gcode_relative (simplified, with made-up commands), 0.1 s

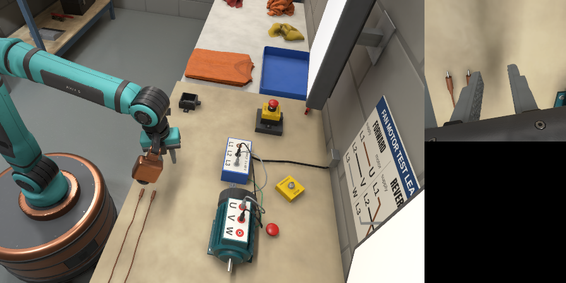R 660 -176 122, 15 -1 -99, 99 5 15, 31. Camera 744 -739 837, 6 67 -74, 100 -2 6

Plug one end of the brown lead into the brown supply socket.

G91 G1 X-13.7 Y-12.2 Z-4.9 A3.6 B1.0 C-1.6 S30.5
